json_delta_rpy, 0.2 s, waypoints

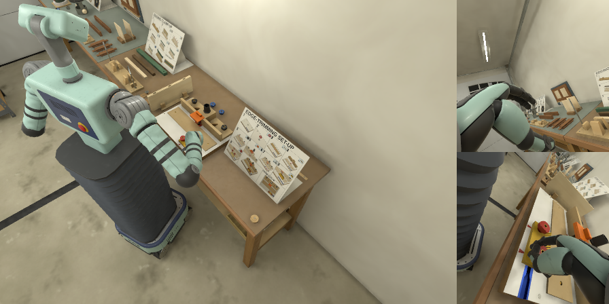R 216 -293 71, -9 -10 -99, 65 75 -14, 0, tips 28 66 79, 26 87 104, 4 33 54. L 250 618 253, 78 14 -61, -46 -54 -71, 60, tips 12 -3 104, 18 -76 105, 4 -76 105. Base. Camera -430 -867 1182, 53 29 -80, 47 -88 0

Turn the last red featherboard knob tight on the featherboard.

{"right": {"position": {"x": 22.7, "y": 9.5, "z": 0.1}, "thumb": {"thumb_x": 0.3, "thumb_y": -0.2, "thumb_z": -0.2}, "index": {"index_x": 1.0, "index_y": 7.0, "index_z": -2.0}, "middle": {"middle_x": 0.0, "middle_y": 0.0, "middle_z": -0.1}}, "left": {"position": {"x": 1.4, "y": 0.6, "z": -0.8}, "rotation": {"roll": 0.0, "pitch": 0.1, "yaw": 0.0}, "thumb": {"thumb_x": 0.2, "thumb_y": 0.5, "thumb_z": -0.2}, "index": {"index_x": 0.0, "index_y": -0.3, "index_z": 0.2}, "middle": {"middle_x": -0.1, "middle_y": -0.7, "middle_z": 0.0}}, "base": {"forward": 0.1, "left": -0.1, "turn_left": 0.0}}
